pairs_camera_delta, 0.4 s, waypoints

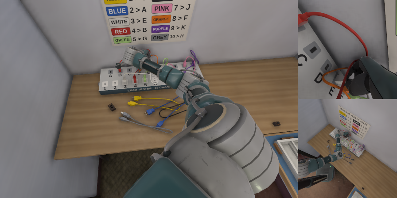R -11 -213 858, 51 37 77, -12 -86 49, 0, tips 16 47 120, 16 60 124, 6 45 63, -10 43 56, -22 41 51. Base. Head -45 57. Camera 692, 0 -54 -84

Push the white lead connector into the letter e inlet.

position x=+3 y=+7 z=+8 rotation rx=-0.5 ry=-0.1 rz=+0.0 thumb thumb_x=+3 thumb_y=+20 thumb_z=-11 index index_x=+7 index_y=-31 index_z=-16 middle middle_x=+0 middle_y=-1 middle_z=+1 ring ring_x=+0 ring_y=+0 ring_z=+1 little little_x=+0 little_y=+0 little_z=+0 | base forward=+0 left=+0 turn_left=+0.0
